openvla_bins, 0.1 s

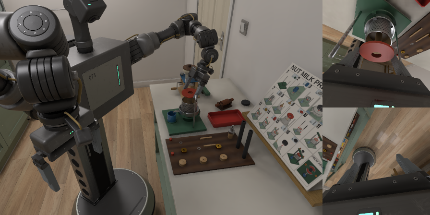R -184 125 477, 2 83 56, -52 49 -70, 110. L 153 -82 1138, -41 85 34, 43 50 -75, 91. Base. Camera 768, -2 -83 -56

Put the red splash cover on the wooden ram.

128 128 128 128 128 128 255 128 129 129 128 128 128 200 128 128 128
